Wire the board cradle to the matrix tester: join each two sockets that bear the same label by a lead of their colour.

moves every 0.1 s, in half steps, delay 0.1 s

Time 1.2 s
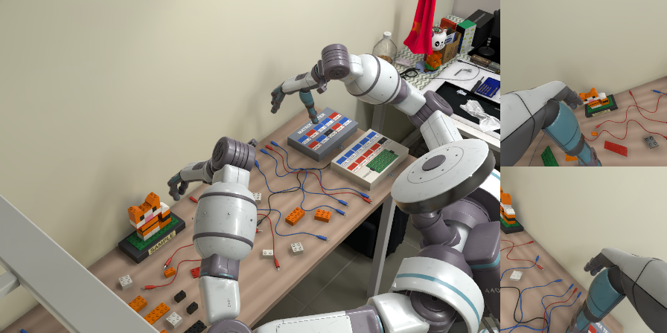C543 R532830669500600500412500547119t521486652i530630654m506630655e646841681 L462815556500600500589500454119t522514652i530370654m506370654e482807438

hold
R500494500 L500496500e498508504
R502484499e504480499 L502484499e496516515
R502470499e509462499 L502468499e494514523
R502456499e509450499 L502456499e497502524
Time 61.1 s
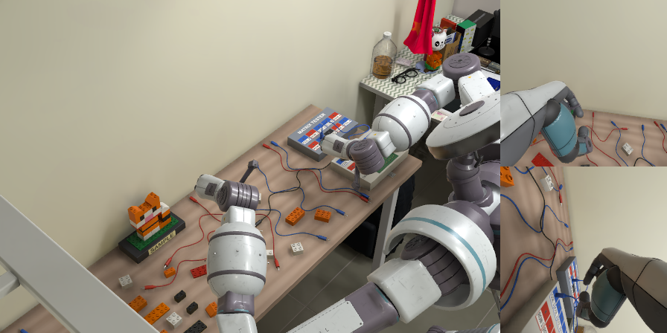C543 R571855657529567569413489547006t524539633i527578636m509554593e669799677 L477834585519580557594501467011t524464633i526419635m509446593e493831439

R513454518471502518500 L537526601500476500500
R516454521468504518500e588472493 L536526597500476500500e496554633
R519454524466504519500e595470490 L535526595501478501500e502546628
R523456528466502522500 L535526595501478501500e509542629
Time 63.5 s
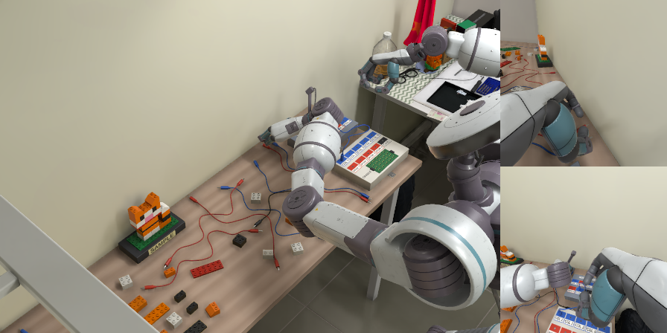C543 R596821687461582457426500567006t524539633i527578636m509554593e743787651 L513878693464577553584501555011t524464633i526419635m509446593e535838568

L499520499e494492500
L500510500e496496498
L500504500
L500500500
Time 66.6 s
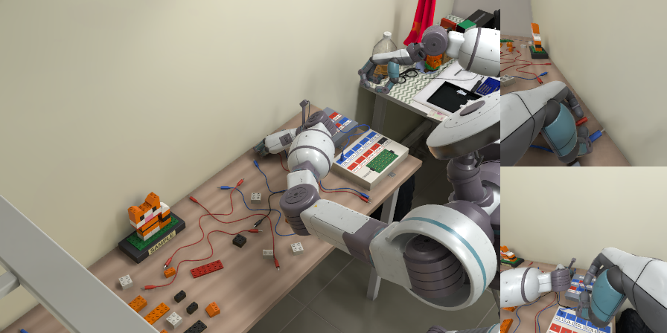C543 R596820687461582457426500567006t524539633i527578636m509554593e743787651 L509889694467577555585499552011t524464633i526419635m509446593e533837567

Lt500496500i500504500
L500504500500498500500i500505500
L500504500500498500500t499496500i500505500
Li500505500
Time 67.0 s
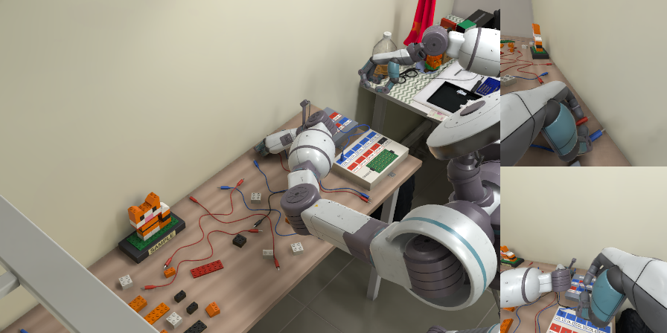C543 R596820687461582457426500567006t524539633i527578636m509554593e743787651 L509889694466577555585500553006t525461633i526423635m509446593e534837568

Lt499498500i500505500
Lt499497500i501505500
Lt499497500i501505500
Lt499496500i501505500
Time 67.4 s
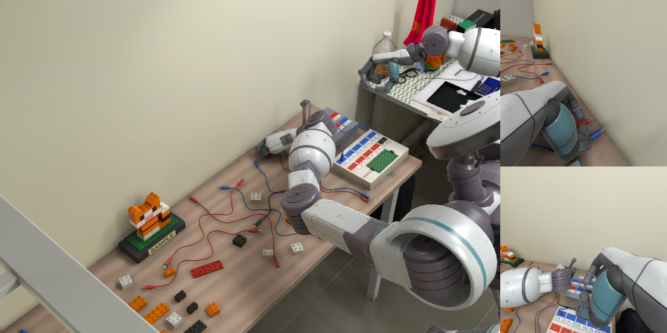C543 R596820687461582457426500567006t524539633i527578636m509554593e743787651 L510889694466577555585500553001t525459633i527429636m509446593e534837568

Lt499499499i500501499
Lt499496499i500503498m500500498
Lt500494498i501506497m500501496
hold
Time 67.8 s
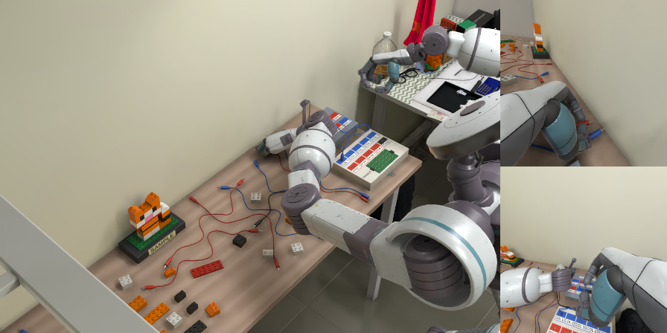C543 R596820687461582457426500567006t524539633i527578636m509554593e743787651 L510889694466577555585500553000t525458633i527431635m509446592e534837568

Lm500500496
Lt500494498m500500496
Lm500500496
Li501506497m500500496
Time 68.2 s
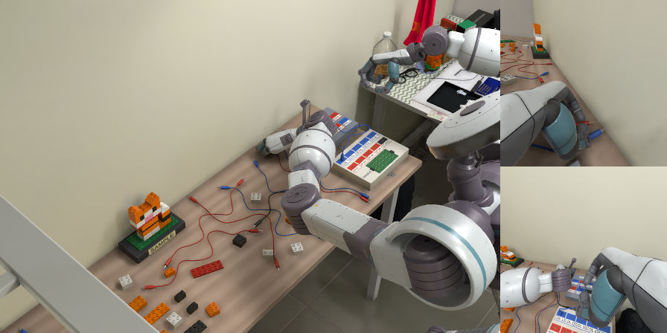C543 R596820687461582457426500567006t524539633i527578636m509554593e743787651 L510889694466577554585500553000t525457633i528432636m509446586e534837568

hold
Lm500500496
hold
Lm500499497
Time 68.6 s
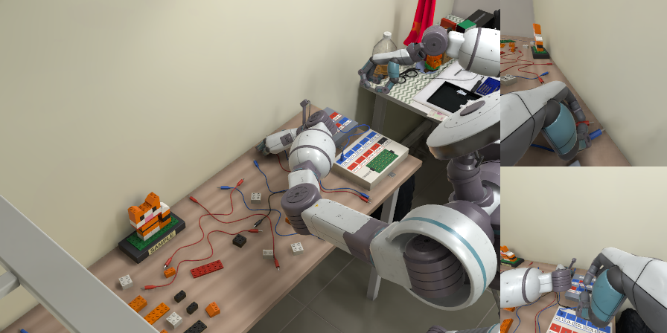C543 R596820687461582457426500567006t524539633i527578636m509554593e743787651 L510889694466577554585500553000t525457633i528432636m509446582e534837568

Lt500493498
L499500501t500491496i501509495m500498498
L499496501
L499488501
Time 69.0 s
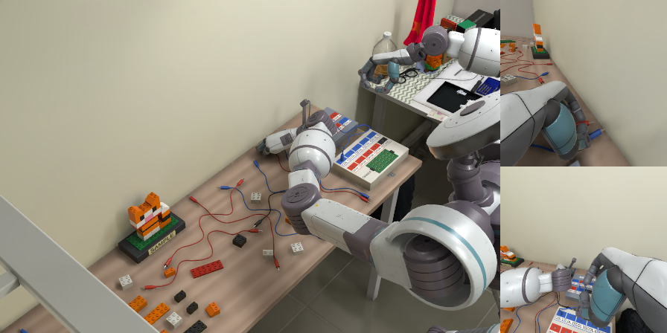C543 R596820687461582457426500567006t524539633i527578636m509554593e743787651 L509889694466577554584500554000t524457633i527432636m509444579e534837568

L500480500t500494498i501506497
L500472500t501496499i501505498
L501468499e487482501
L500468500
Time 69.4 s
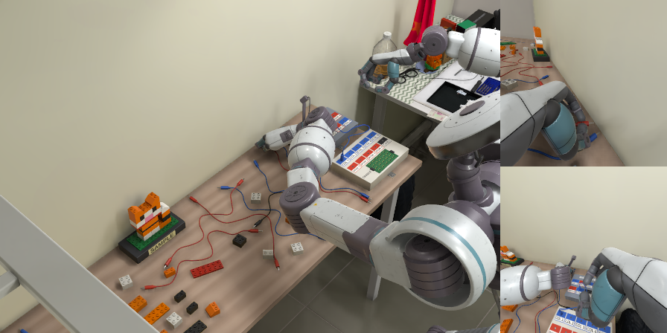C543 R596820687461582457426500567006t524539633i527578636m509554593e743787651 L509884694466577554584500554000t524457633i527432636m509444579e532834568

L500472500
L499484499
L500494500
hold
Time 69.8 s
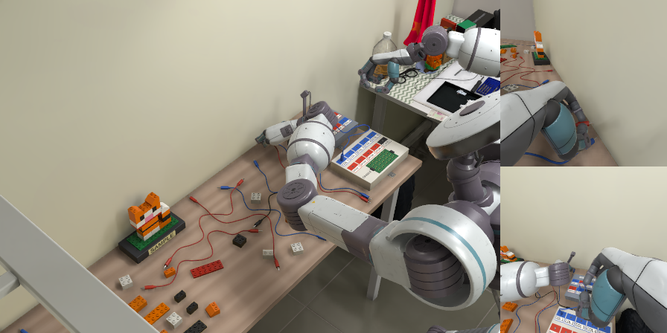C543 R596820687461582457426500567006t524539633i527578636m509554593e743787651 L509880694466577554584500554000t524457633i527432636m509444578e531833568

hold
L497496494499504501500
L493490490500510503500
L487482479500516506500
L485476471500522508500
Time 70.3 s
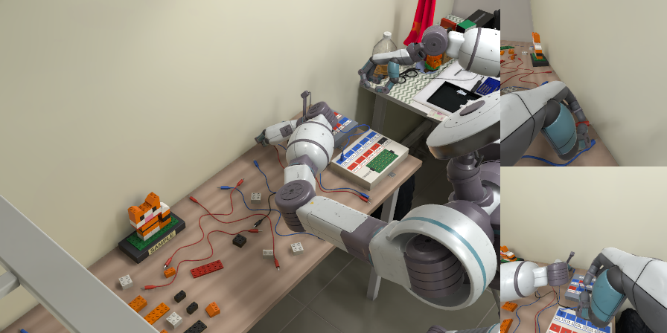C543 R596820687461582457426500567006t524539633i527578636m509554593e743787651 L509878693467576556587501550000t524457633i527432636m509444578e526833564

L478468463499528511500t501495498i501505497e424486436
L475460458498534513500t501494497e418478426
L476456455496536514500t501493497i501507496e418472421
L476456455496536517500t501492497e422470419
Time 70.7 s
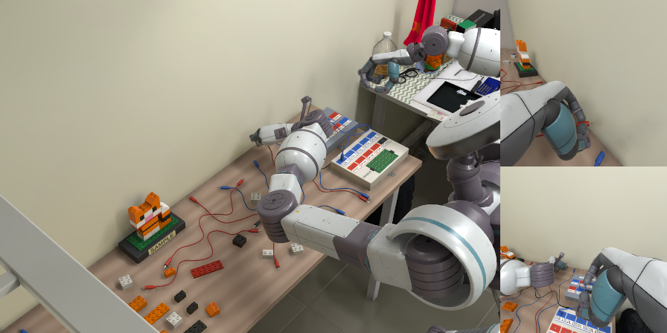C543 R596820687461582457426500567006t524539633i527578636m509554593e743787651 L505871685473575561595510530000t524457633i527432636m509444578e510829549

L476456455495534518500t501491496i502508495e429466421
L476452455495534518500t501490496i502509495e435460421
L477454456495532518500e442458423
L475456458495530518500e447458426
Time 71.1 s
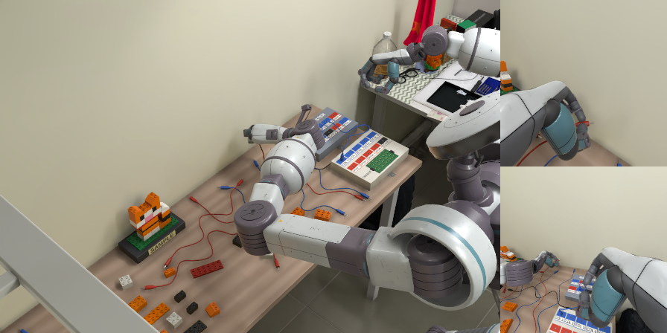C543 R596820687461582457426500567006t524539633i527578636m509554593e743787651 L500862675478574564597524506000t524457633i528432636m509444578e496821533

L477454459493530519500
L477450459492532521500
L478450458492532521500e459450424
L478448458493530522500e463448426
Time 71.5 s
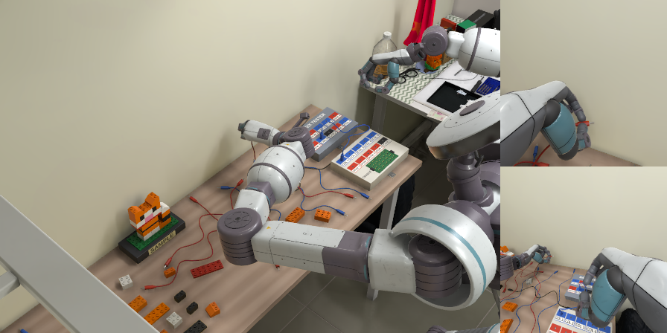C543 R596820687461582457426500567006t524539633i527578636m509554593e743787651 L495852666481574564591538483000t524457633i528432636m509444578e487812518

L480448459493528522500e468448429
L481452461493528522500e474452432
L482450462493528522500e477450432
L484450461492528524500e480450430
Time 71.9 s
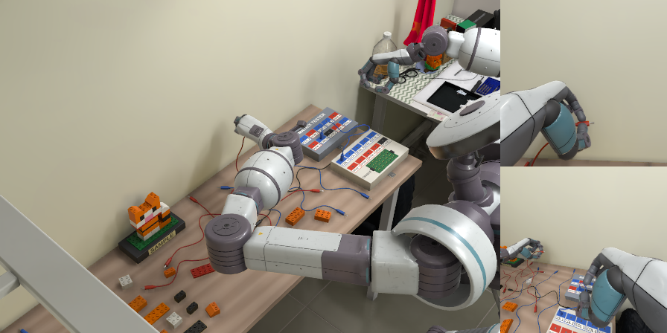C543 R596820687461582457426500567006t524539633i527578636m509554593e743787651 L491842658482575564578551463000t524457633i528432636m509444578e481801504

L486448464493528525500e484448434
L493450468493528525500
L505462482491528526500
L519474497493528528500t501492496i501508495
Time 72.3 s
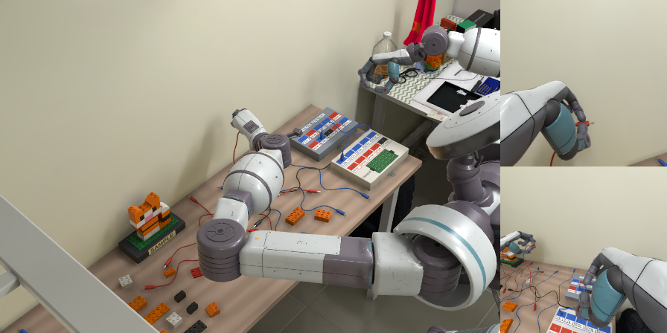C543 R596820687461582457426500567006t524539633i527578636m509554593e743787651 L489831651481575564558561446000t524457633i528432636m509444578e479791492

L535492515493526525500t501491496i501509495e500476503
L544502528493524525500t501494497i501506496e503480524
L550508538493524525500t501495498i501506497e505484536
L553514541493526528500t501496498i501505497e506486540
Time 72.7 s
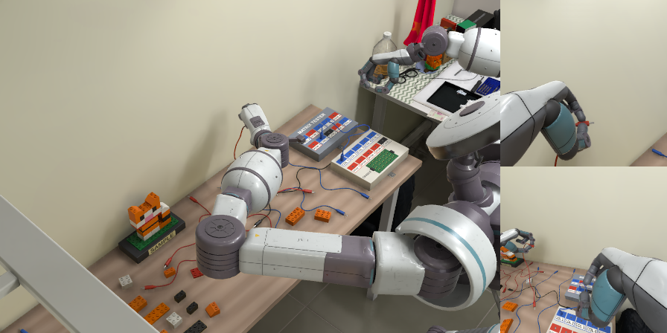C543 R596820687461582457426500567006t524539633i527578636m509554593e743787651 L497830654478574563534567434000t524457633i527432636m509444578e479787496

L552514542493526528500e508486544
L550516541493526528500e509486546
L550514541493526528500t501494498e512484549
L547516541493524528500t501495498e513482550
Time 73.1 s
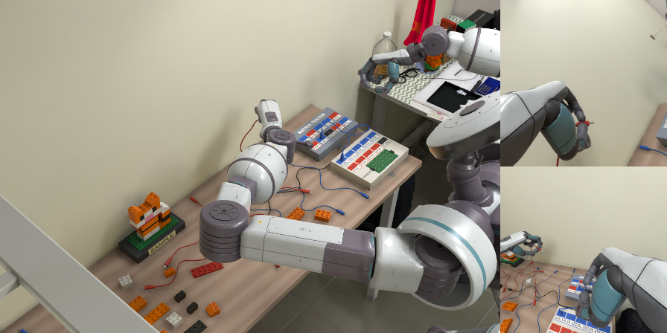C543 R596820687461582457426500567006t524539633i527578636m509554593e743787651 L507833663474572564507567426000t524457633i527432636m509444578e481784506

L549518542493524528500e514480552
L550520544491524526500e517478555
L550518544493524528500e521474559
L550520544491524529500t500494498i501506497e522474558
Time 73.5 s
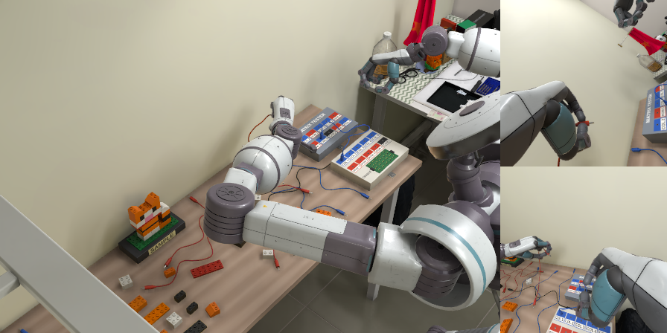C543 R596820687461582457426500567006t524539633i527578636m509554593e743787651 L518836672471570565480562424000t524457633i527432636m509444578e485779517

L550522544491524529500t500495498i501505497e526474562
L549520545493522528500
L546522542491522526500t501494497i501506496
L545522541491520526500t501495498i501505497
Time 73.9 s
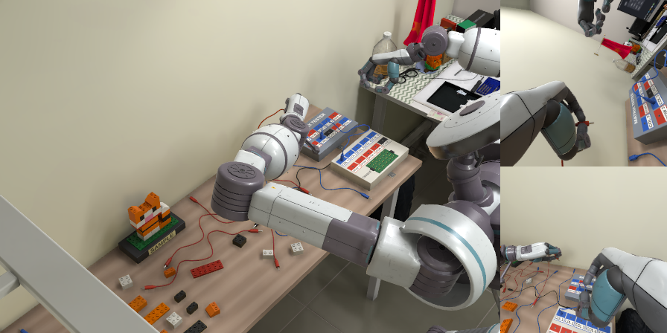C543 R596820687461582457426500567006t524539633i527578636m509554593e743787651 L528841681467567566455551426000t524457633i527432636m509444578e490774530

L545522541493520528500e539468564
L549524542493522528500t501494497i501506496
L549524545493522528500t501495498i501505497
L546528545491520529500
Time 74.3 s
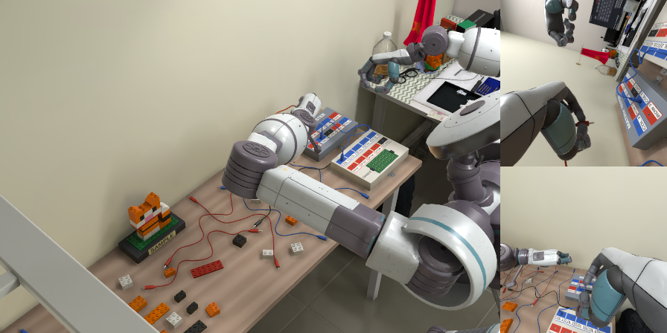C543 R596820687461582457426500567006t524539633i527578636m509554593e743787651 L537846691464564568435535433000t524457633i527432636m509444578e499769544

L543526542493520528500
L542526540493520525500t501494497i501506496
L536532535493516522500t501493497i501507496
L532536530495514518500i501506497
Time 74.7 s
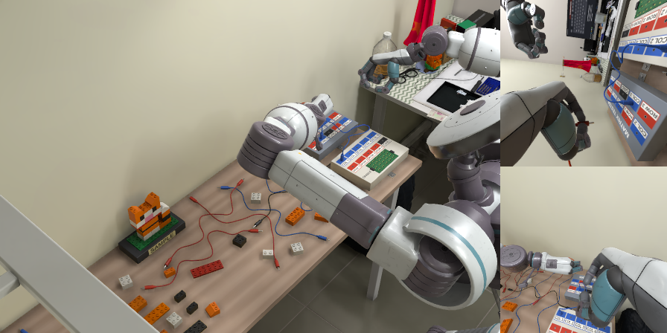C543 R596820687461582457426500567006t524539633i527578636m509554593e743787651 L546852700462560570421518442000t524457633i527432636m509444578e509766556

L522548521496510514500t501495498
L512556511498506507500t501496498i501505497e516530524
L504554504500502503500e506534513
L501548501e500538506
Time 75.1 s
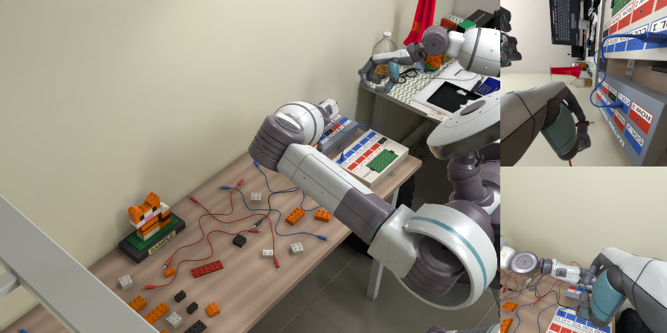C543 R596820687461582457426500567006t524539633i527578636m509554593e743787651 L550862703461558571416509447000t524457633i527432636m509444578e513772562

L500532500i501505498e496534501
L499520499e496520498
L499514499e499514501
Le499504499
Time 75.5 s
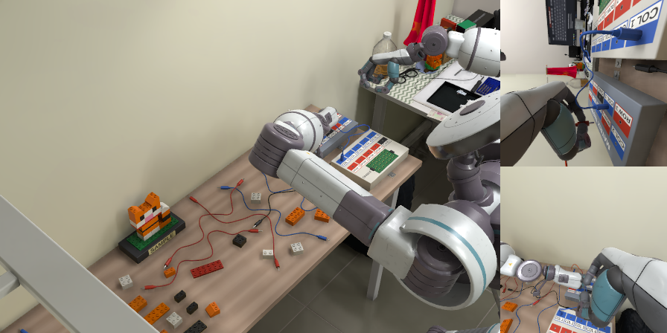C543 R596821687461582457426500567006t524539633i527578636m509554593e743787651 L550868703461558572416509447000t524457633i527432636m509444578e512777562

L500502500
hold
hold
hold
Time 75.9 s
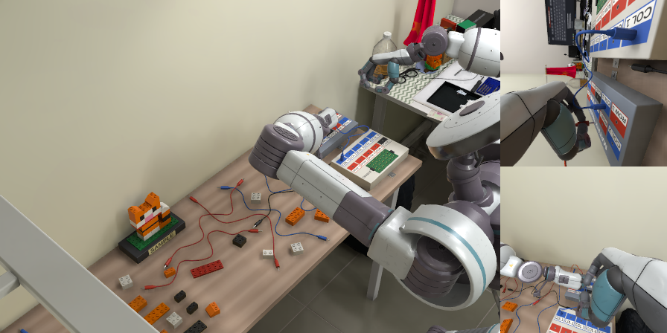C543 R596820687461582457426500567006t524539633i527578636m509554593e743787651 L550869704461558572416509447000t524457633i527432636m509444578e512777562

L499506499499500501500
L496512496497500503500
L495514494
L495514494499500501500
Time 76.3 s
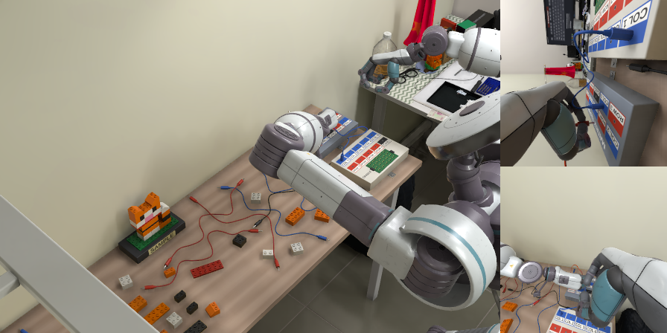C543 R596820687461582457426500567006t524539633i527578636m509554593e743787651 L549870703461558571416508447000t524457633i527432636m509444578e513777562

L497516497
L499514499
L500512500
L499508501
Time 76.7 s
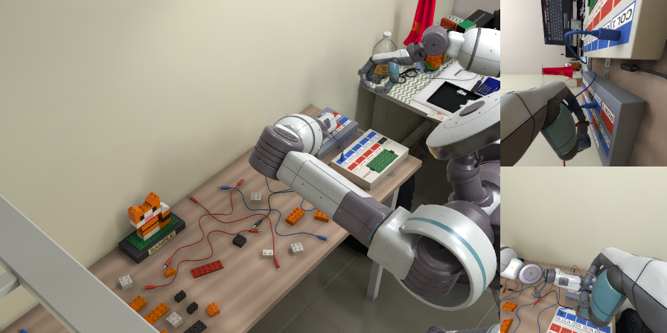C543 R596820687461582457426500567006t524539633i527578636m509554593e743787651 L549873702460559571416507447000t524457633i527432636m509444578e512779562

L500506500
hold
Lt501494498i501506497
Lt501493497i501507496
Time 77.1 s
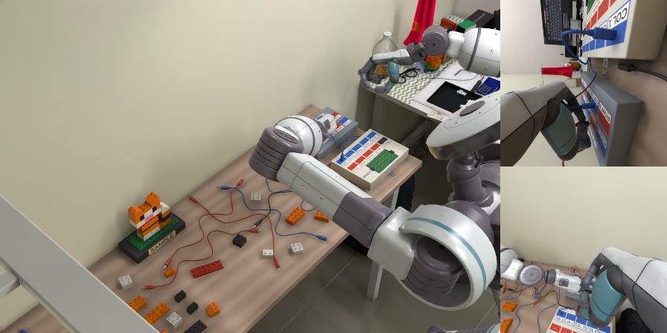C543 R596820687461582457426500567006t524539633i527578636m509554593e743787651 L549874702460559571416507447000t524457633i527432636m509444578e512780563

Lt501491496i502509495m500500501
Lt502487494i503513492
Lt502484493i503515491
L499506501
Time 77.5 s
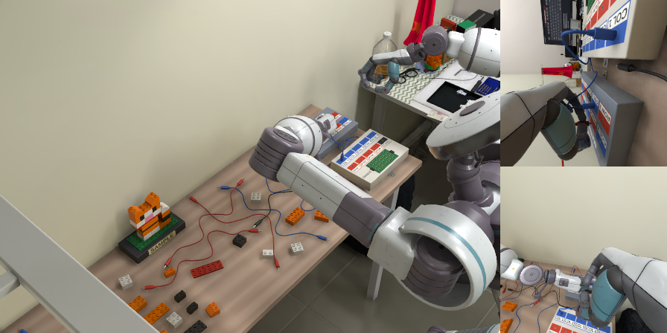C543 R596820687461582457426500567006t524539633i527578636m509554593e743787651 L549874702460559571416507447000t524456633i531432636m509444579e512780563

L497508500t503484492i500516490m500500499
L497508500t503486493i501515490
L497510500t504484492i503517489
hold
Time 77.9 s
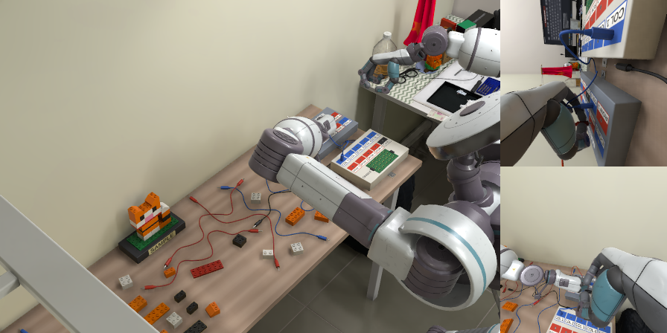C543 R596820687461582457426500567006t524539633i527578636m509554593e743787651 L549875702460559571416507447000t522455633i530431637m509444578e512781563

hold
hold
Lt504488494i503514491
Lt503492497i502510494m500500499
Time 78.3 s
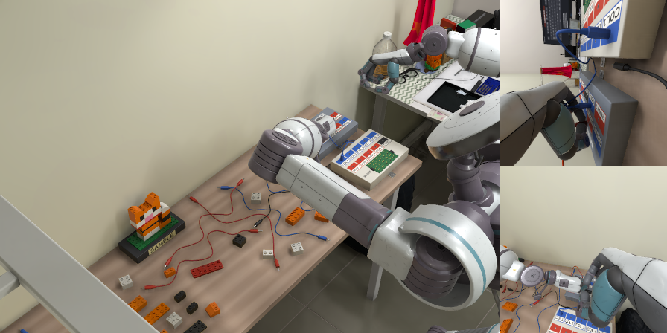C543 R596820687461582457426500567006t524539633i527578636m509554593e743787651 L549876702460559571416507447000t522455633i528431637m509444578e512782562

L500504500
L499508499t502490496i501512493
L499512499t502491496i502510494
L499516499t503490495i503512493m500500501
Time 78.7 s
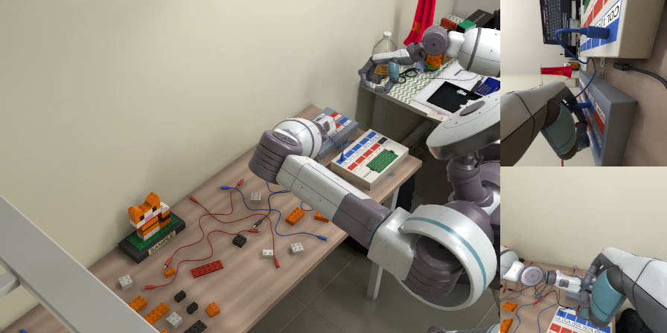C543 R596820687461582457426500567006t524539633i527578636m509554593e743787651 L549876702460559571416507447000t522456633i527431637m509444578e512783562

L497520497t503488494i503513492
L496518498t503487494i502515491
L496520496499500501500t503486493i501516490
L496524496t503484492i501518489
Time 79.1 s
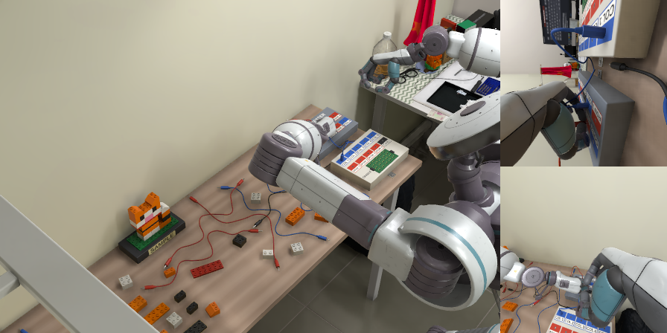C543 R596820687461582457426500567006t524539633i527578636m509554593e743787651 L549877702460558571416507447000t523455633i529431637m509444578e512784562

hold
hold
hold
L497510500
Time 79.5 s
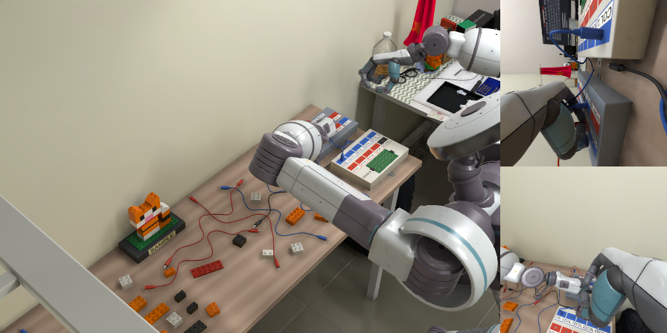C543 R596820686461582457426500567006t524539633i527578636m509554593e743787651 L549878702460558571416507447000t521455633i527431637m509444579e512784562

L500500500t505485492i504518489
L500498500t504489495i502512492m500501503
Lt503498498i501501496m500502509
Lt502504500i500494498m500499510
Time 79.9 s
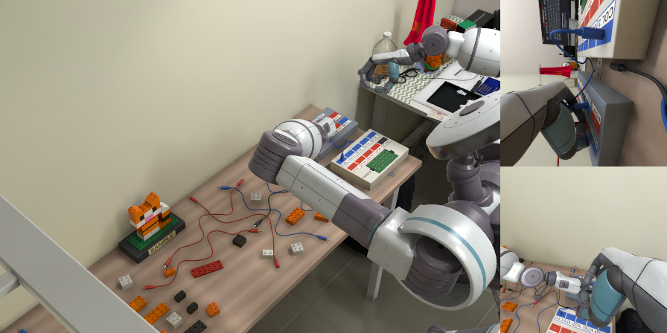C543 R596821687461582457426500567006t524539633i527578636m509554593e743787651 L549878702460559570416507447000t523455633i527430637m509445582e512783562

Lt502505500i500493498m500501510
Lt501506501i499493500m500500506
Lt500502500i499497500
hold
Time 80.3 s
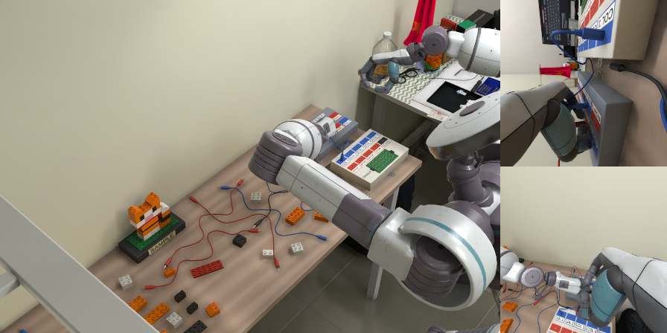C543 R596820687461582457426500567006t524539633i527578636m509554593e743787651 L549877702460559570416507447006t524460633i526423635m509445592e512783562

Li500501500
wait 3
L500500500
L499492501
L499482501
L497472503
